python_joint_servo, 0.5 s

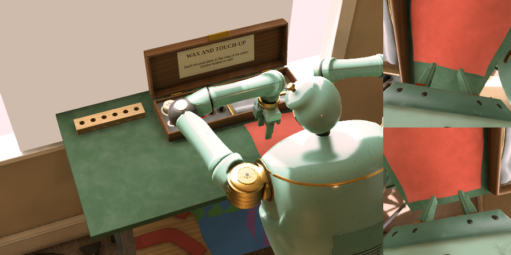R joints 114 44 -77 131 144 -124 43, 428 -158 872, 2 0 -100, 100 -3 2, 52. L joints 115 19 -81 117 140 -122 48, 436 35 872, 2 1 -100, -100 4 -2, 52. Torso joints 130. Base. Camera -755 707 2272, 66 -23 -72, -34 -94 -2
right.servo_j([1.984, 0.776, -1.349, 2.291, 2.505, -2.156, 0.745])
right.gripper.move(0.052)
left.servo_j([2.016, 0.339, -1.407, 2.042, 2.452, -2.128, 0.839])
left.gripper.move(0.052)
torso.move(0.130)
base.move(0.000, 0.000, 0.000)

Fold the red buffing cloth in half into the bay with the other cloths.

right.servo_j([1.920, 0.784, -1.340, 2.349, 2.468, -2.149, 0.785])
left.servo_j([1.978, 0.337, -1.427, 2.093, 2.410, -2.097, 0.869])
